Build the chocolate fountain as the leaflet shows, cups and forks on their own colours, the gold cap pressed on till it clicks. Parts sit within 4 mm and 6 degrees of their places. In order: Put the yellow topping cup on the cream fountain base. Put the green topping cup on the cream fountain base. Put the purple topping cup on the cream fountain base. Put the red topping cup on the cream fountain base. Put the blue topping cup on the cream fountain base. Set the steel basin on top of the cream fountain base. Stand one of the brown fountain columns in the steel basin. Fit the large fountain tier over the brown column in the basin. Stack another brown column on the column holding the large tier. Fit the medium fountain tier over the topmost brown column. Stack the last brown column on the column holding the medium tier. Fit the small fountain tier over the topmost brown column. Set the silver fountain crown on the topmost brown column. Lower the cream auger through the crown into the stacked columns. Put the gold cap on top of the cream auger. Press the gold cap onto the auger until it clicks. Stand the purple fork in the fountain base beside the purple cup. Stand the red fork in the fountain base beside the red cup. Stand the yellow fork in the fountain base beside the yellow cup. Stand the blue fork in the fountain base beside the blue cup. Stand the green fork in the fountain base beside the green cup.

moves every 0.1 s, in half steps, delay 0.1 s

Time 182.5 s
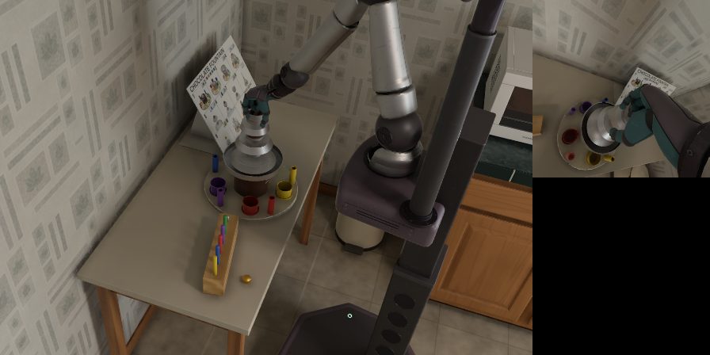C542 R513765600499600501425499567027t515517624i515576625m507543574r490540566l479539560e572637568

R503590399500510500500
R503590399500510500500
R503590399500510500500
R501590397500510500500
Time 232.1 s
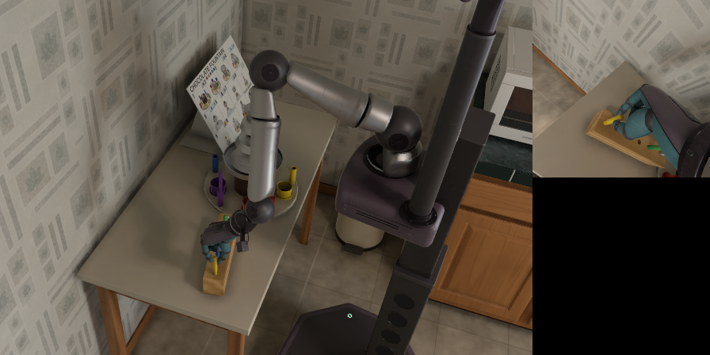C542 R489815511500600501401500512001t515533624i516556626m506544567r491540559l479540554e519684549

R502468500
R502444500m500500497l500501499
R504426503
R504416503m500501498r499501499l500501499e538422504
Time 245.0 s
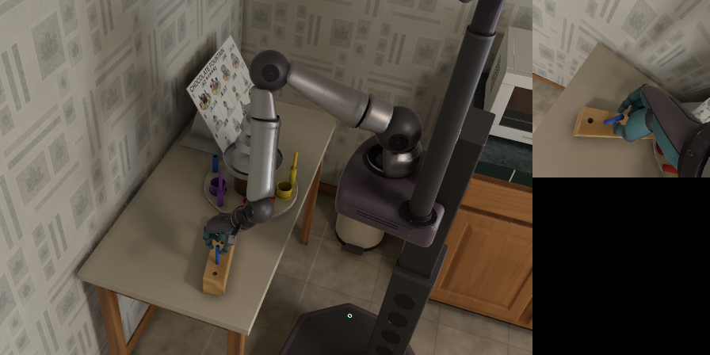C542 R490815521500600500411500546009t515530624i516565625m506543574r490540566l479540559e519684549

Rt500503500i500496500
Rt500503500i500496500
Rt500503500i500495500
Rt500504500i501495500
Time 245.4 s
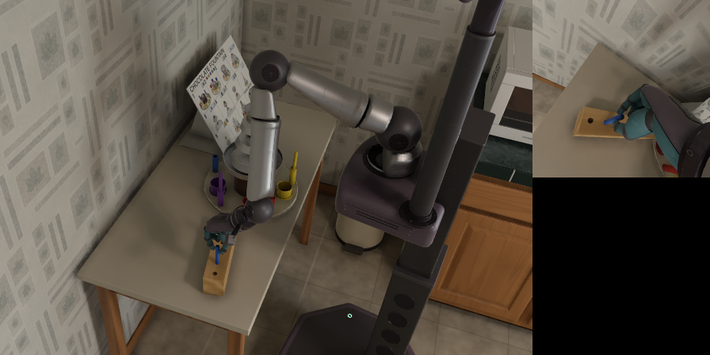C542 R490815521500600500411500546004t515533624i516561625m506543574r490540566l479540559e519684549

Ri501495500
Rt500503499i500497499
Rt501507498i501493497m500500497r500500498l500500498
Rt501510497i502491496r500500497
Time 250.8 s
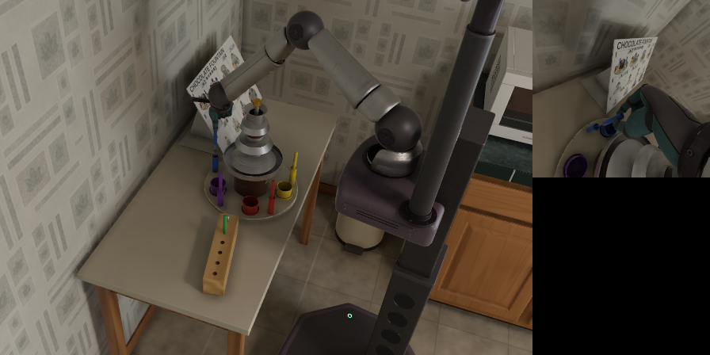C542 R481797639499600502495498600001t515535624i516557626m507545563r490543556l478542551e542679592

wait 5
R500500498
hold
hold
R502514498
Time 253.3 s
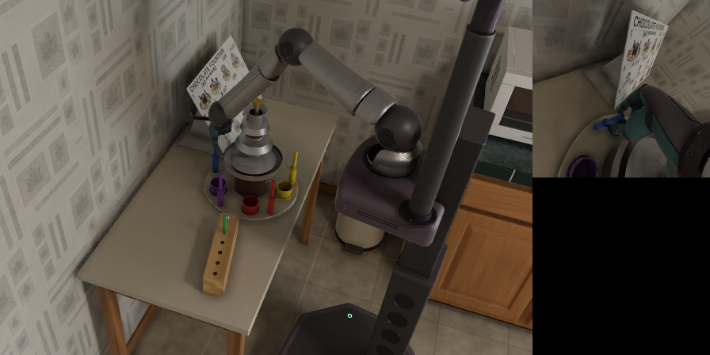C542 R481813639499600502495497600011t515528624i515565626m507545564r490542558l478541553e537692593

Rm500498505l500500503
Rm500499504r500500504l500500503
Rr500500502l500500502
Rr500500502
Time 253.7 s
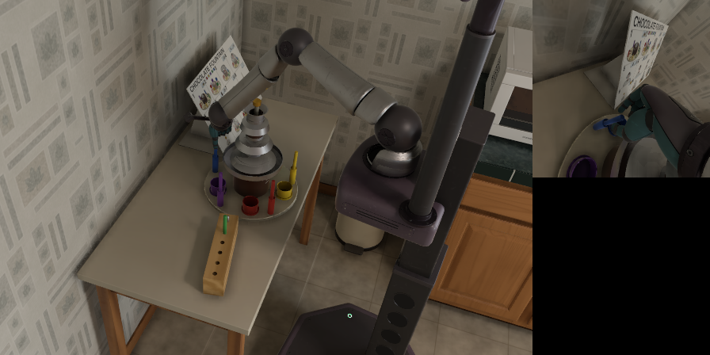C542 R481813639499600502495498600012t515527624i515567626m507542571r490541564l478540557e537692593

Rm499500502
Rm499501502r500500502l501500501
hold
Rl500499501
R502496500l500499501
R502478500
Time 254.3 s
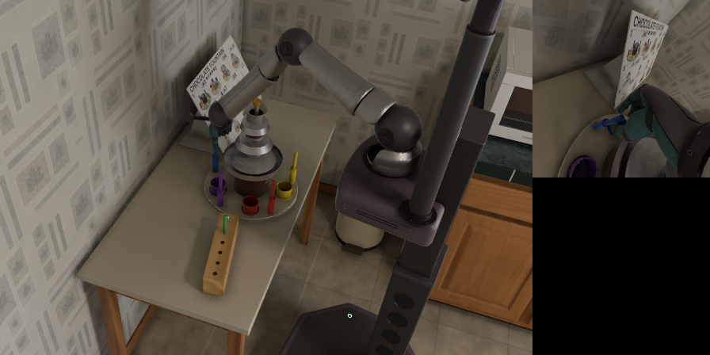C542 R481813639499600502495498600013t515527624i515567626m506543574r490541566l478539559e537692593

R502456498
R504426488
R507412473500498500500t500497500i500503500
R508422451500488502500
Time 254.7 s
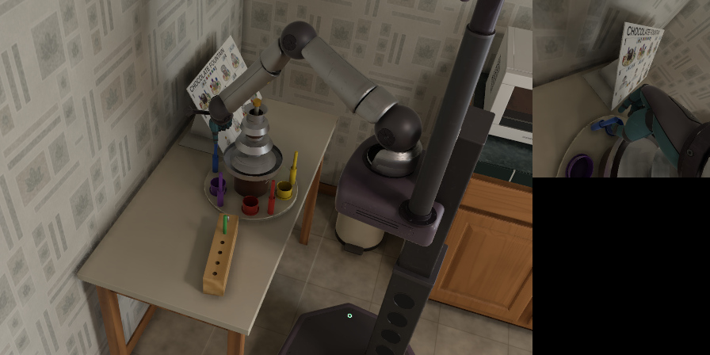C542 R481803637499600503495497600013t515527624i515567626m506543574r490541566l479539560e540683592

R512448427497476504500
R517476401495468503500
R520492382495464505500
R522502372495462505500
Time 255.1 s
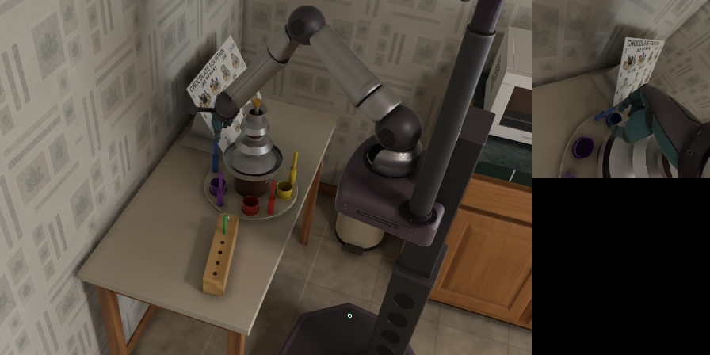C542 R483797625497600501481498598017t515524624i515569626m506543574r490541566l479539560e542674588

R522504368495462505500
R522504368495462505500
R522504368495462507500
R524504370495462507500
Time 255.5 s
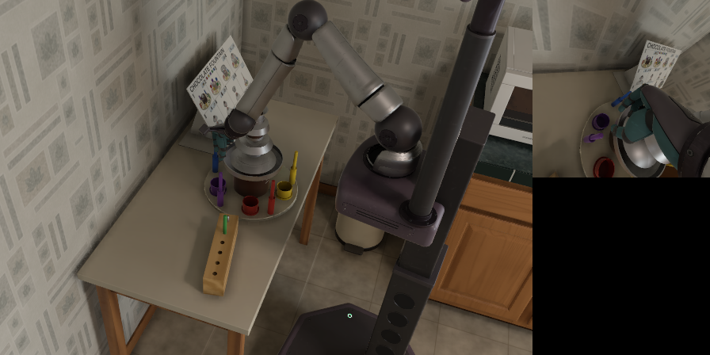C542 R486797602494600498460500592017t515524624i515570626m506543574r490541566l479539560e542667582

R522502370495462507500
R522502370495462505500e498500498
R522502368495462505500e494506499
R522504368495462505500
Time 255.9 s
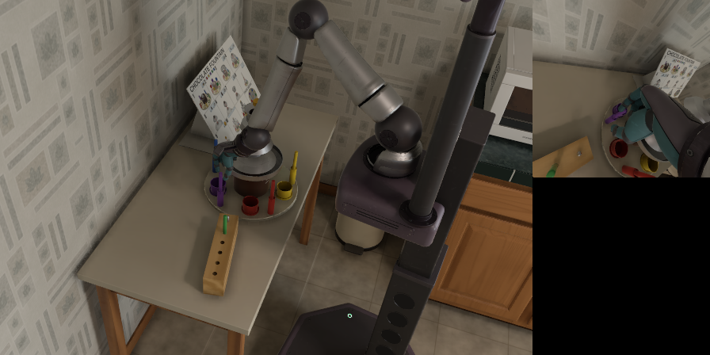C542 R490798579491599493440500580017t515524624i515570626m506543574r490541566l479539560e542665580

R522504372495464507500
R519508386495466505500
R516516405495470505500
R511530435495480503500
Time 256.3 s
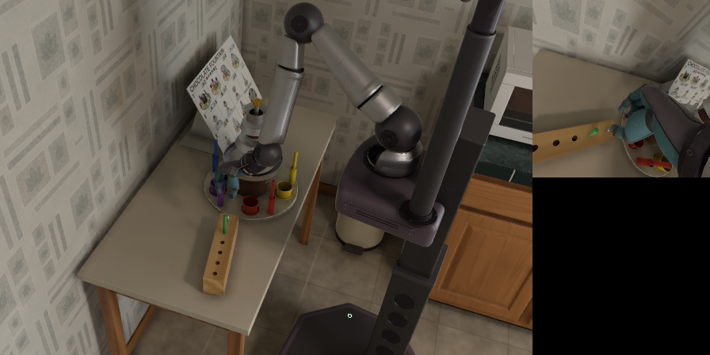C542 R493799558490599489424500565017t515524624i515570626m506543574r490541566l479539560e539667579

R508540463498490502500
R505532485
hold
hold
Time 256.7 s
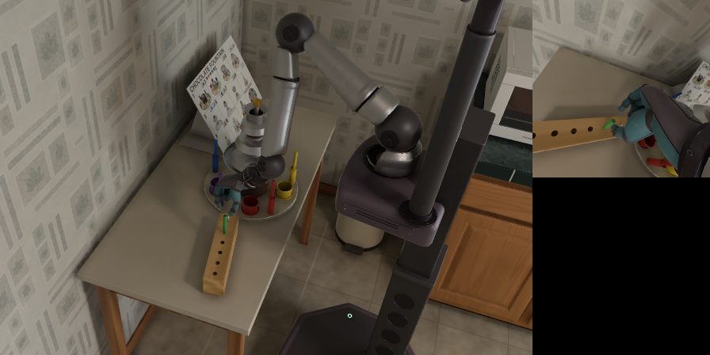C542 R494805551490599487420500560017t515524624i515570626m506543574r490541566l479539560e534674578

R504500501
hold
R502502500
R502518502
R502536502e489544516
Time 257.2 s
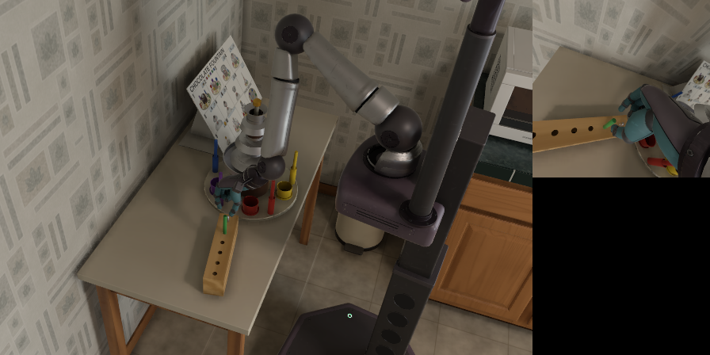C542 R494805551490599487420500560017t515524624i515570626m506543574r490541566l479539560e534675578

R502550502500500502500e485558520
R504550501
R504536501
R504520501
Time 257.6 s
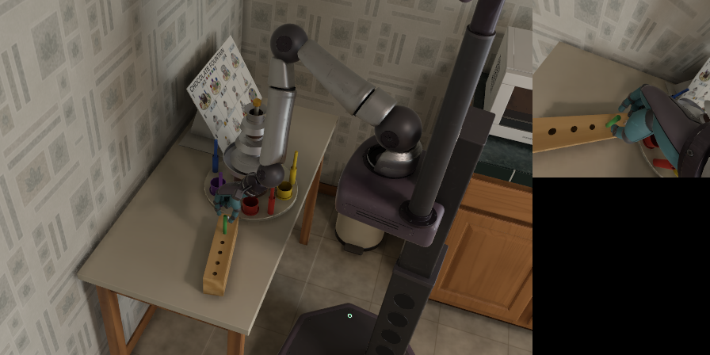C542 R494814551489599487420500560017t515524624i515570626m506543574r490541566l479539560e531685581

R502508500
hold
hold
R502498500t500506500i500493500
hold
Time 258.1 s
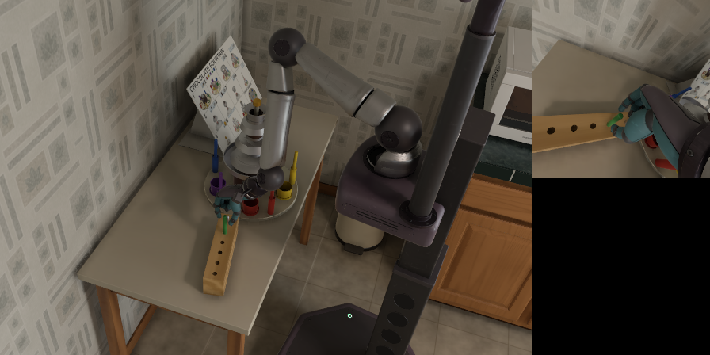C542 R494815551489599487420499560017t515524624i515570626m506543574r490541566l479539560e531686581

Ri500493500
Rt500505500i501493500
Ri501493500
Rt500504500i501493500
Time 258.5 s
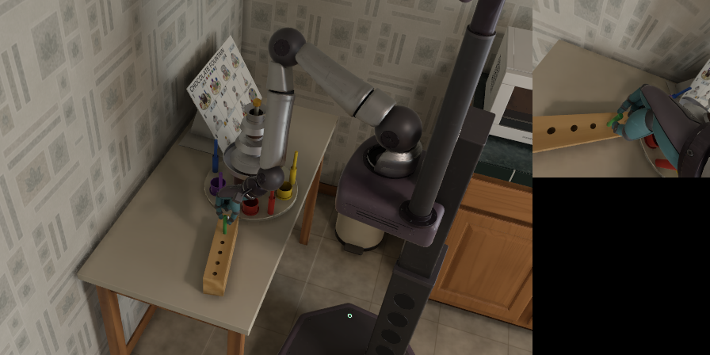C542 R494815551489599487420499560005t515531624i516560626m506543574r490541566l479539560e531686581

Rt500505500i501493500
Rt500501500i500496499
Rt500506498i501493497m500500499r500500499l500500499
Rt500510496i501489495m500500497r500500497l501500497
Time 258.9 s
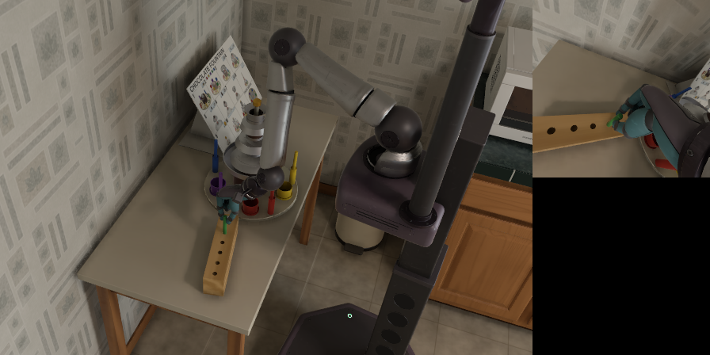C542 R494815551489599487420499560002t515532625i516556626m506543574r490541566l479539560e531686581

Rt501512496
Rm500500497r500500497l501501497
Rm500500497r500500497l501500497
Ri502489497m500500497
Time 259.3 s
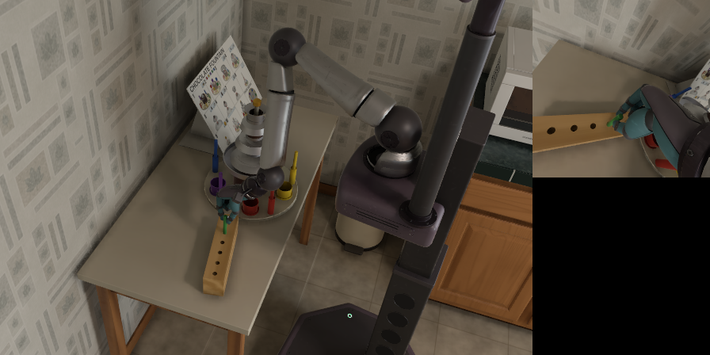C542 R494815551489599487420499560001t515533624i516555625m506544571r490541563l479539557e531686581

Rm500500497r500500497l500500498
hold
R502494500m500500497r500500497l500500498
R502476500
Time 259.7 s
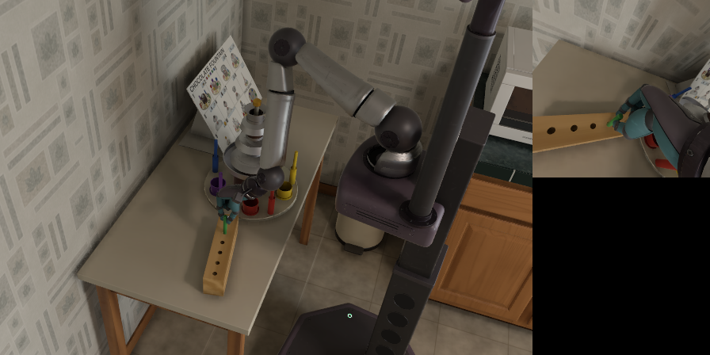C542 R494815551489599487420499560001t515533624i516555626m506544567r490540560l479539554e531686581

R502454500m501500497r500501497l500501498
R504432501
R504418501m500501498
R504408501r499501499l500501499
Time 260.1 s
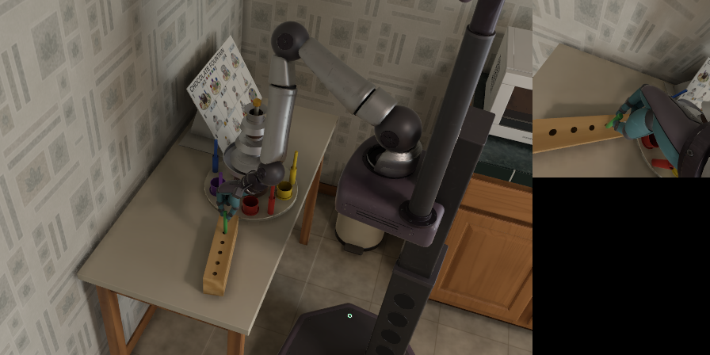C542 R494809551489599487420499560001t515533624i517555626m507544564r491541557l479540552e533680580

R502404502
R495402519
R487406542e573408488
R475428579e570432506
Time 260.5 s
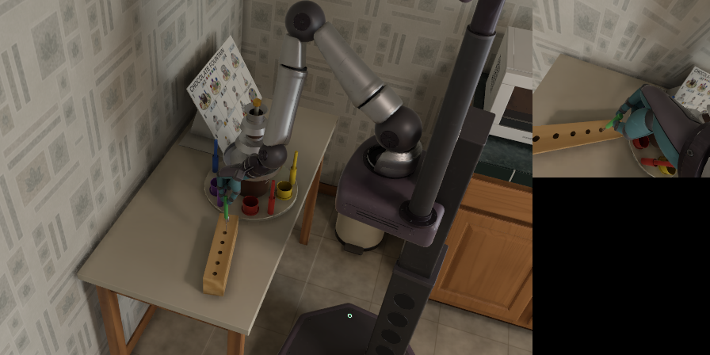C542 R494791553489599487420499560001t515533624i517555626m506545563r490542556l478541551e544659575

R468452608
R460472627
R459478633
R460478631
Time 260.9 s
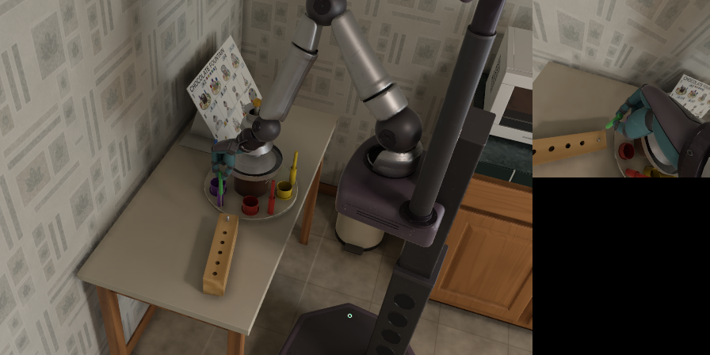C542 R487783571489599487420500560001t515533624i517555626m506545563r490542556l478541551e553653579

R462478631
R467476634
R479478636
R495476637502500502500
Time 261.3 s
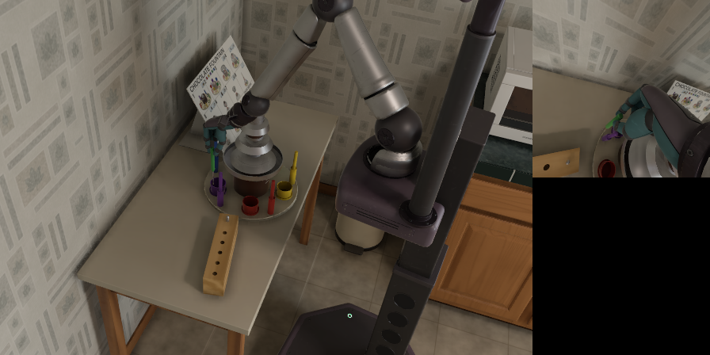C542 R481780590489599486420500560001t515533624i517555626m506545563r490542556l478541551e555654582

R514476636
R532474633t502511497m500500499r500501499l500501500
R549474628
R567476619
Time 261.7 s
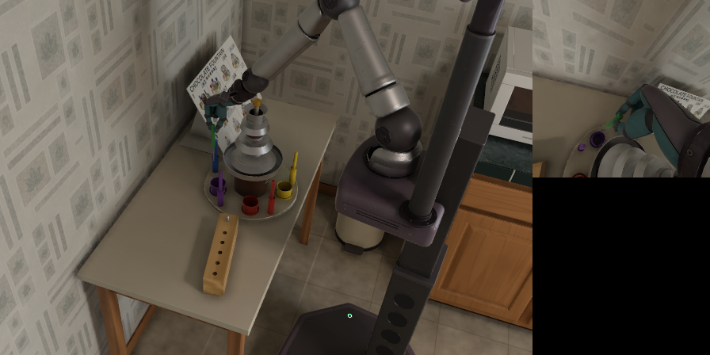C542 R482775617489599487420499560001t515533624i517555626m506545563r490542556l478542551e564655592

R581478611
R592478605
R597480599
R599486596502500502500
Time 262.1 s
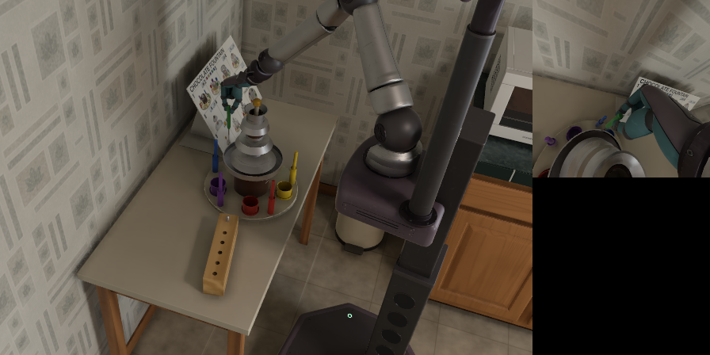C542 R494772634489599487420499560001t515533624i517555626m506545563r490543556l478542551e575656598

R600500594
R593528589
R582558579
R561588557
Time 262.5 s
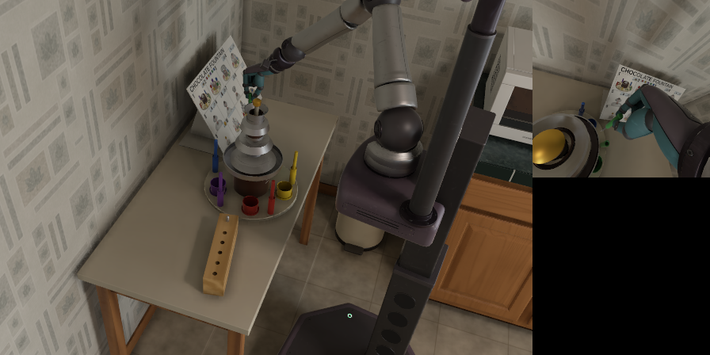C542 R510772651488598488420498560001t515533624i517555626m506545563r490543556l478542551e591660606

R541604535
R522598516
R509580506
R502546498
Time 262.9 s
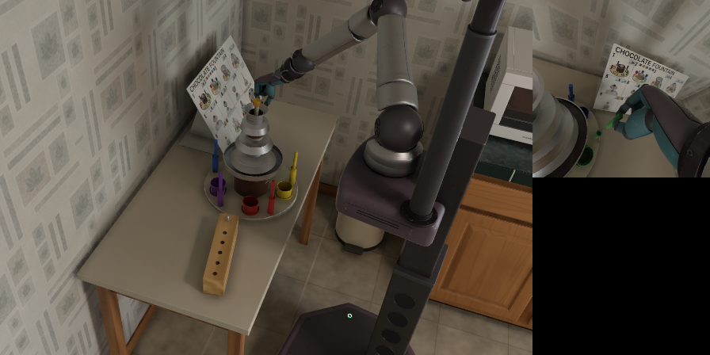C542 R519790660488598487420498560001t515533624i517555626m506545563r490543556l478542551e599678617

R501522496
hold
hold
hold
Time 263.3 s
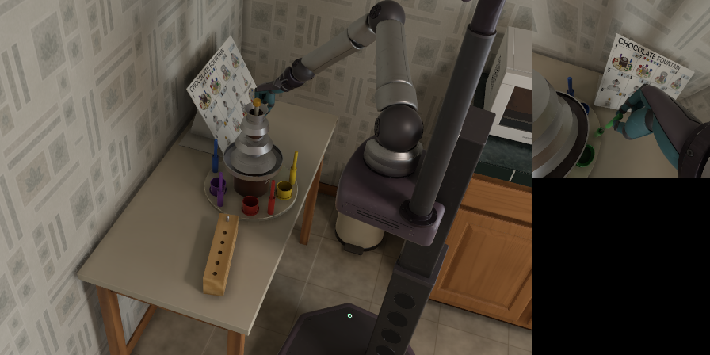C542 R519795660488598488420498560001t515533624i517555626m506545563r490543556l478542551e599680618

hold
hold
R501496496
Rt503510497
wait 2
R499506496
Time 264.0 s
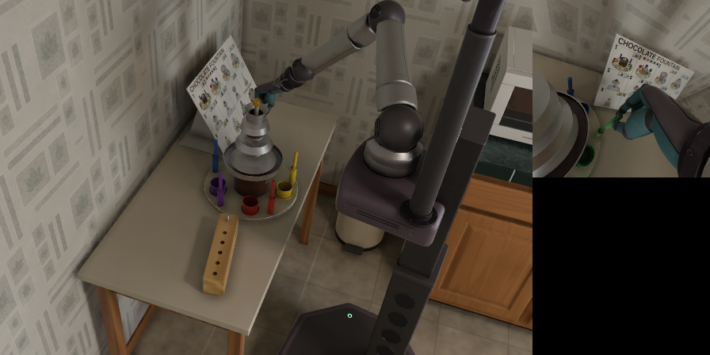C542 R519794660488598488420498560002t517533624i517555626m506545563r490543556l478542551e599680618

R499512496
R499520496
R501520496
hold
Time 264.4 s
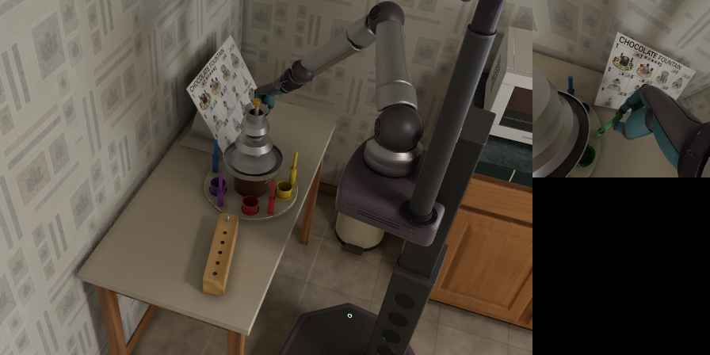C542 R519796659488598488420498560002t517533624i517555626m506545562r490543556l478542551e599682618

Rt500511497
hold
hold
R502516498
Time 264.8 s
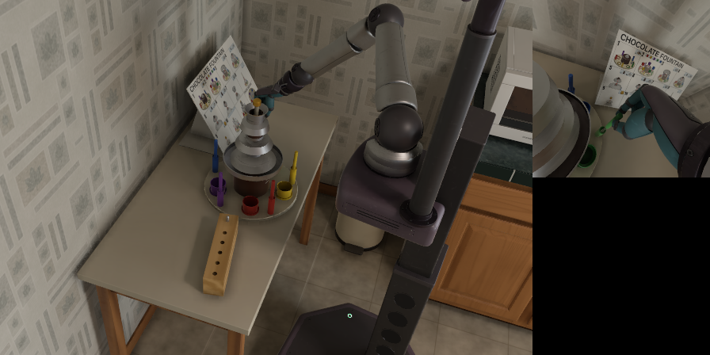C542 R519798659488598488420498560001t516533624i517555626m506545563r490543556l478542551e599683619

R502534498
R502550500
R502556500
R500550498
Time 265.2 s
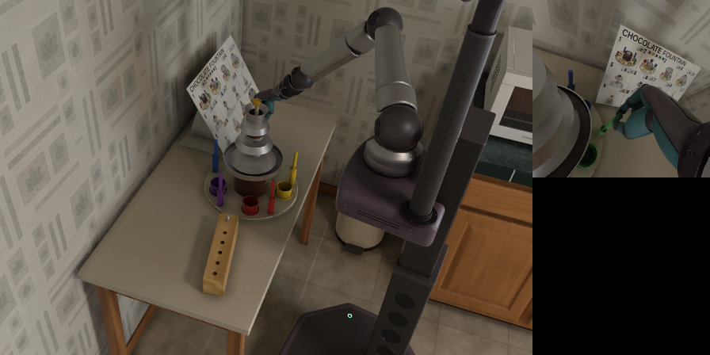C542 R519803659488598488420498560001t516533624i516555626m506545562r490543556l478542551e599688620

R500542498
R500534498
R502528498
R501520496
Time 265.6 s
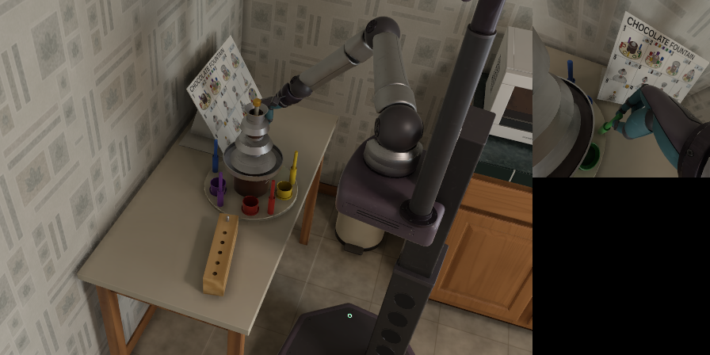C542 R519812660488598488420498560001t516533624i516555626m506545563r490543556l478542551e600697623

R500510498t500508498i501491497
Rt500503499i500497499
Rt500499500i500501500
Rt500497500i500503500
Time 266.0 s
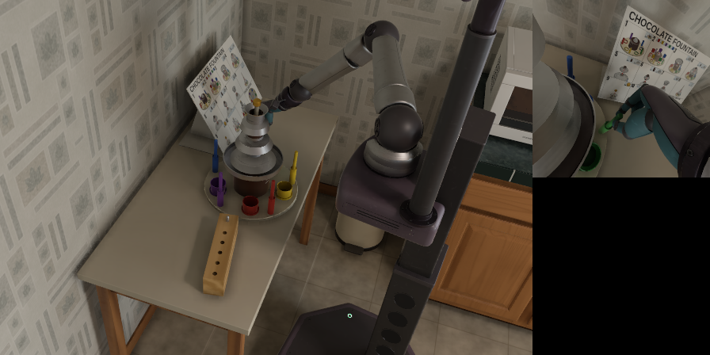C542 R519814660488598488420498560002t516533624i516556626m506545563r490543556l478542551e600698623

Rt500495500i500505500
Rt500491500i499513499m500499505r500500503l501498503
Rt500494500i499510499m500499504r500499503l500499503
Rt499499500i499506499m500499508r500498507l500499504
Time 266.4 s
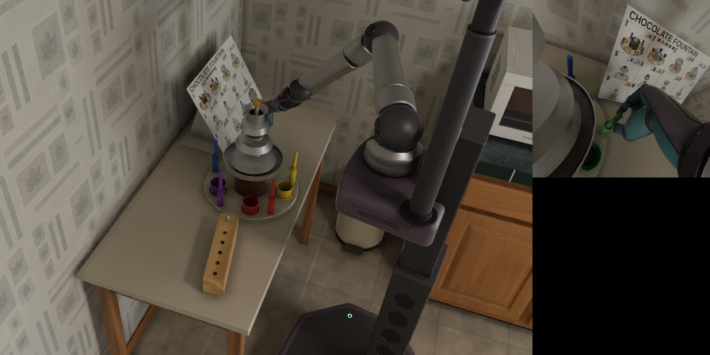C542 R519814660488598488420498560013t516526624i516564626m506544565r490542557l478541552e600698623

Ri499500500m500500505r500499503l500499502
Rl501498504
Rm500500502r500500502
Rt500501500i500499500m500500502l501499503
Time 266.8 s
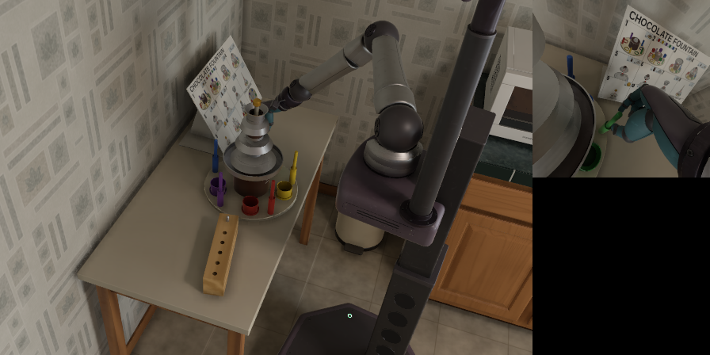C542 R519814660488598488420498560014t515526624i515567626m506544570r490541561l478540555e600698623

Rm500500502
Rm500500502r500500502l500500502
R501494496m500500502r500500502
R502476498
R502452500t500494500i500505500r500499501
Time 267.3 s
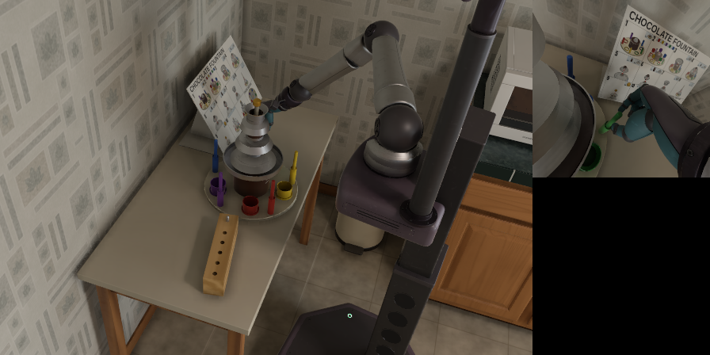C542 R519814660488598488420498560012t515527624i515567626m506543573r490541565l478539559e600697623

R504426513t500482500i500517500
R506410527t500478500i500522500e489426480
R506414536e487432480
R506428536e489450484
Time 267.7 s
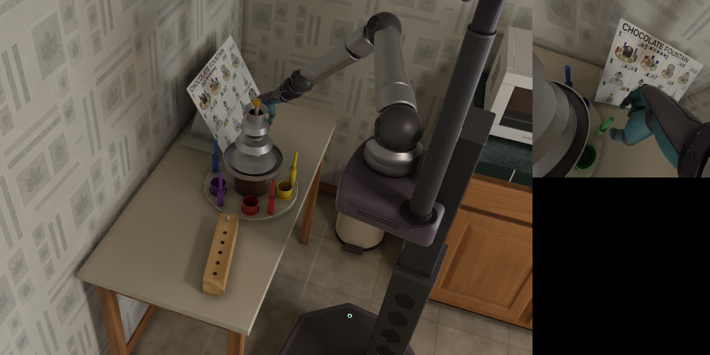C542 R519804662488598488420498560034t515513625i515581626m506543574r490540566l478539560e599689621

R504456523e491472490
Re495488495
hold
hold
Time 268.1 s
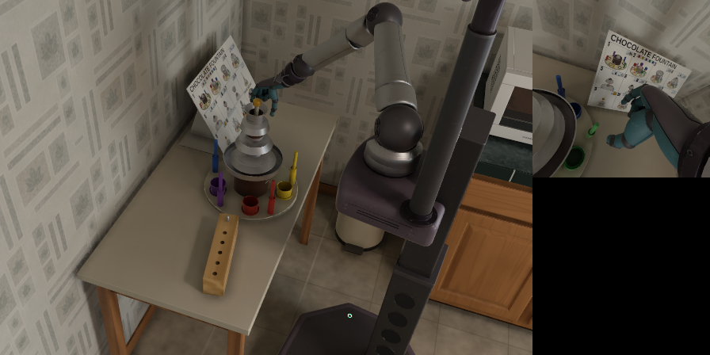C542 R520795667488598488420498560047t515504624i515589626m506543574r490540566l478539560e598682619

R500498498
hold
hold
hold
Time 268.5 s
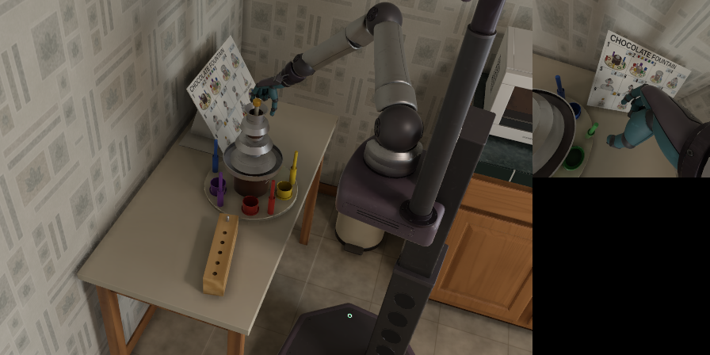C542 R520794667488598488420498560047t515504624i515589626m506543574r490540566l478539560e598682619

hold
hold
hold
hold
